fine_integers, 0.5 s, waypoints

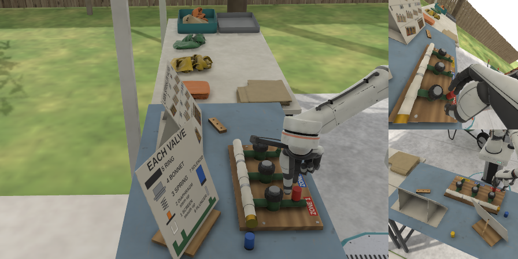R 627 218 994, -1 0 -100, -34 -94 1, 38, tips 22 37 176, 34 96 178, 9 96 178, -14 57 93, -30 56 85. Base. Camera 887 1140 1723, 2 -86 -51, -100 -2 -1
62663,21839,99420,30915,-5339,-121,3804,2151,3664,17624,3407,9591,17778,859,9606,17761,-1369,5742,9327,-3021,5585,8483,0,0,0

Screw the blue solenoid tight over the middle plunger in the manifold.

68362,27520,98914,31063,4461,-22,3802,2167,3655,17622,3405,9595,17776,858,9611,17757,-1375,5759,9260,-2991,5587,8485,-22,-7,4
